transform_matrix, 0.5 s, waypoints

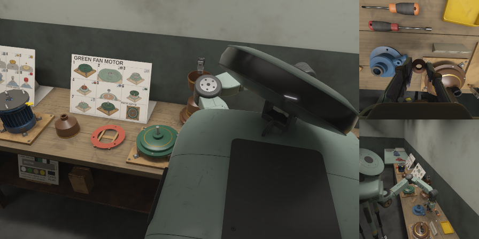R 664 -152 155, -1 1 -100, 4 -100 -1, 33. Base. Camera -292 103 934, 74 16 -65, 21 -98 1
matrix: 0.999 0.038 -0.008 0.664 0.038 -0.999 0.009 -0.152 -0.008 -0.009 -1.000 0.155; gripper: 0.033
base: 0.000 0.000 0.000

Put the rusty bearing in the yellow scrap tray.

matrix: 0.984 -0.180 -0.002 0.802 -0.180 -0.984 0.001 -0.283 -0.003 -0.001 -1.000 0.140; gripper: 0.000
